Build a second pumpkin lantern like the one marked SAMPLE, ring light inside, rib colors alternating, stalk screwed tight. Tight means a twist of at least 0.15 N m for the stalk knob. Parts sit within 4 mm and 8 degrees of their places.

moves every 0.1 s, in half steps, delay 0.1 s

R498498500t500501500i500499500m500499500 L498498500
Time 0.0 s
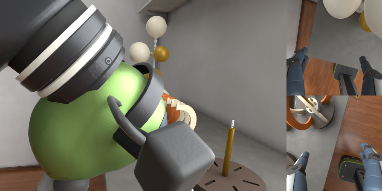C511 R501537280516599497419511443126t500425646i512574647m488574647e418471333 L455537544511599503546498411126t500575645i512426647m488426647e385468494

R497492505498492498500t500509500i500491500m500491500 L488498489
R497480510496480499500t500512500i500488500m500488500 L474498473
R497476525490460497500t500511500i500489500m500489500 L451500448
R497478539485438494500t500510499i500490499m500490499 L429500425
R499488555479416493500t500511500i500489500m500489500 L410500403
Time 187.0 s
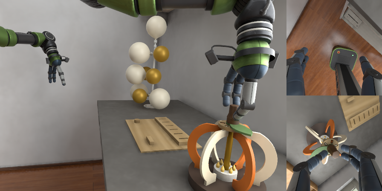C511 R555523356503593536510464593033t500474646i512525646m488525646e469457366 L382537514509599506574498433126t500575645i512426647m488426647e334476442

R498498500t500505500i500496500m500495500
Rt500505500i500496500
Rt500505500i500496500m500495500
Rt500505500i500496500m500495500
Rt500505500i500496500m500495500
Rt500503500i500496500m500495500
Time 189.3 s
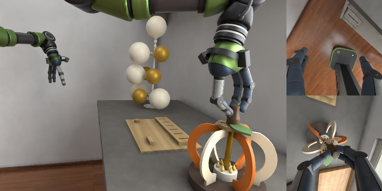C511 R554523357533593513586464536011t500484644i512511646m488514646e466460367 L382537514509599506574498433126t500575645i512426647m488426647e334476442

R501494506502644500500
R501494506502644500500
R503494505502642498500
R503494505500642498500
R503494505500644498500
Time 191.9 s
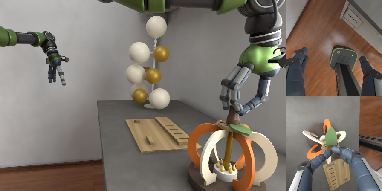C511 R556523356465594493408465482009t500484644i512502643m488519647e474453368 L382536514509599506574498433126t500575645i512426647m488426647e334476442

Rt500491500i500516502m500508499
Rt500488501i500521503m500506499
Rt500491502i500527504m500504500
Rt500497502i500523503
Ri500509502
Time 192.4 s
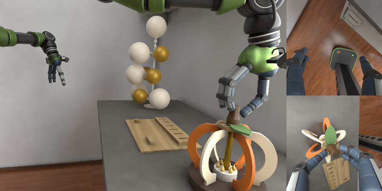C511 R556523358465593493408464482036t500473645i512527646m488525646e474453368 L382537514509599506574498433126t500575645i512426647m488426647e334476442

R498498498500490500500i500499500
R498498500500470500500i500494500
R496498501500442500500m500499500
R493498505500414500500i500497500
R492498507500404500500
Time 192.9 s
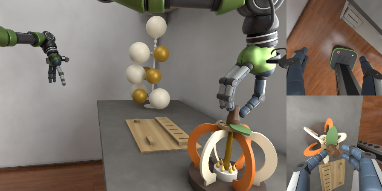C511 R556523357466593487414464465034t500474646i512526646m488525646e474453368 L382536514509599506574498433126t500575645i512426647m488426647e334476442

R494496507500412498500
R495498505500434498500
R498498502500462500500
hold
hold
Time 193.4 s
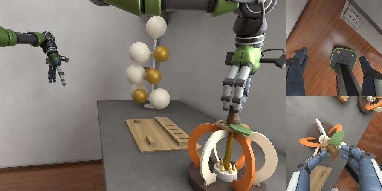C511 R556523358477593472441464428033t500474646i512525646m488525646e472455369 L382537514509599506574498433126t500575645i512426647m488426647e334476442

hold
hold
Rt500505500i500496500m500496500
Rm500495500
Rt500506500i500496500
Rt500506500i500496500m500495500
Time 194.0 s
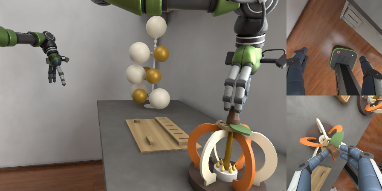C511 R556523358477593472441464427025t500479646i512522646m488521646e473454369 L382537514509599506574498433126t500575645i512426647m488426647e334476442

Rt500506500i500496500m500495500
Rt500506500i500496500m500495500
Rt500500499i500496500m500495500
Ri500496500m500495500
Rt500499499i500496500m500500499
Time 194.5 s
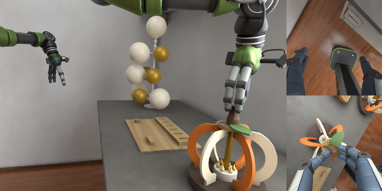C511 R556523358477593472441464427017t500482646i512517646m488516647e473454369 L382537514509599506574498433126t500575645i512426647m488426647e334476442

Ri500496500m500501500
Ri500496500
Ri500495500
Rt500508497i500495498m500494498
Rt500514495i500491496m500489496
R496498501500502500500t500511496i500493497m500491497
R496496501500520500500t500512496i500491496m500491497
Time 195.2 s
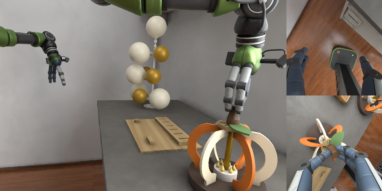C511 R556523358477593472441464428013t500483644i512512646m488514646e473454369 L382537514509599506574498433126t500575645i512426647m488426647e334476442

R494496499500542500500t500513495i500489496m500489496
R495496497500572500500t500516493i500488494m500488495
R495496495500594500500t500518492i500486494m500486494
R495496495500594500500t500520490i500486493m500484493
R495496497500580500500t500520490i500486493m500483492
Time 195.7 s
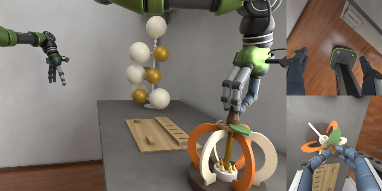C511 R556523357467593485415464461010t500485644i512509645m488514646e474453368 L382536514509599506574498433126t500575645i512426647m488426647e334476442

R494496501500554500500i500488494m500482492
Rt500519491i500490495m500480491
hold
hold
hold
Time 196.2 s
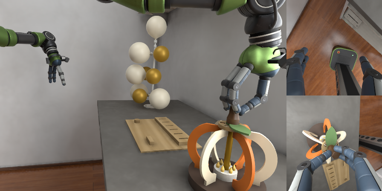C511 R556523356465594494408465482008t500486643i512507644m488515647e474453367 L382536514509599506574498433126t500575645i512426647m488426647e334476442

hold
Rt500509497i500495498m500489496
Rt500499500i500499500m500499500
Rt500498500i500502500m500501500
Rt500498500i500503500m500503500
Rt500498500i500504500m500504500
Rt500493501i500513501m500508500
Rt500490501i500515500
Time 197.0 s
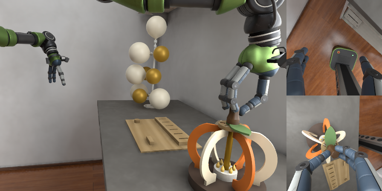C511 R556523357465593494408464482017t500481644i512512645m488519647e474453368 L382537514509599506574498433126t500575645i512426647m488426647e334476442

R496498501t500489502i500515501
Rt500496501i500507501
Rt500501501i500501501
R496498499500490500500
R496498501500470500500
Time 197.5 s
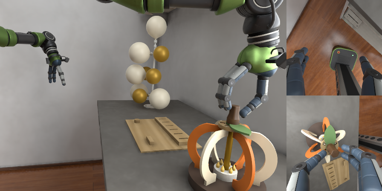C511 R556523357465593494408464482036t500472645i512526646m488525647e474453368 L382537514509599506574498433126t500575645i512426647m488426647e334476442

R495498503500442500500
R495496505500414500500
R494496507500394498500
R492498507500384498500
R492498507500390498500
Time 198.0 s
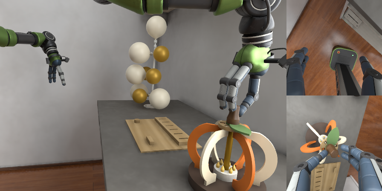C511 R555523357470593479424464446033t500474646i512525647m488525647e473454368 L382537514509599506574498433126t500575645i512426647m488426647e334476442

R495498505500406500500
R495498503500432500500
hold
hold
R498496500502494500500
